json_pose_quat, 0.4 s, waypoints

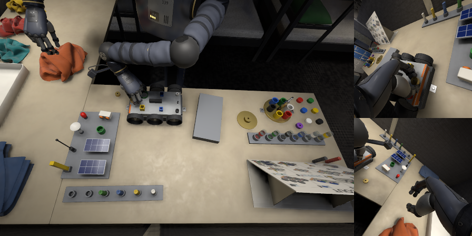R 481 -291 243, 0 1 -100, 91 42 0, 25, tips 15 27 124, 24 67 125, 6 67 125, -10 40 66, -21 39 59. L 474 31 79, 0 1 -100, -32 -95 -1, 23, tips 15 -28 124, 24 -66 125, 6 -66 125, -10 -40 65, -21 -39 59. Base. Camera 806 360 744, -44 -14 -89, -41 91 6
{"right": {"position": [0.481, -0.291, 0.243], "rotation": [0.003, -0.538, -0.843, -0.001], "gripper": 0.025, "thumb": [0.015, 0.027, 0.124], "index": [0.024, 0.067, 0.125], "middle": [0.006, 0.067, 0.125], "ring": [-0.010, 0.040, 0.066], "little": [-0.021, 0.039, 0.059]}, "left": {"position": [0.474, 0.031, 0.079], "rotation": [0.003, -0.987, 0.162, 0.000], "gripper": 0.023, "thumb": [0.015, -0.028, 0.124], "index": [0.024, -0.066, 0.125], "middle": [0.006, -0.066, 0.125], "ring": [-0.010, -0.040, 0.065], "little": [-0.021, -0.039, 0.059]}, "base": [0.000, 0.000, 0.000]}

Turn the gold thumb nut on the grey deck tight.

{"right": {"position": [0.482, -0.291, 0.243]}, "left": {"position": [0.476, 0.031, 0.079], "rotation": [0.003, -0.968, 0.253, 0.001], "gripper": 0.004, "thumb": [0.016, -0.039, 0.121], "index": [0.023, -0.061, 0.124], "middle": [0.006, -0.062, 0.123], "ring": [-0.010, -0.040, 0.061], "little": [-0.020, -0.039, 0.055]}}
